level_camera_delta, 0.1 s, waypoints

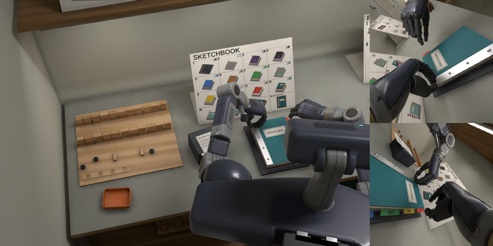R 377 1325 1095, -31 83 47, -86 -45 24, 9, tips 15 30 124, 15 64 126, 6 44 74, -10 40 66, -21 39 60. L 222 1362 1100, -1 100 1, -97 -1 -25, 12, tips 16 -33 124, 24 -61 125, 6 -61 125, -10 -41 57, -22 -42 51. Base. Camera 1422, -3 77 63, 100 4 0

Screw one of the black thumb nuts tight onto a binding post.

R500500500t500500500i500500500m500500499r500500499l500500500 L500500500499518499488t499490497i499505499m500505498r499500500l500500500 B500500500
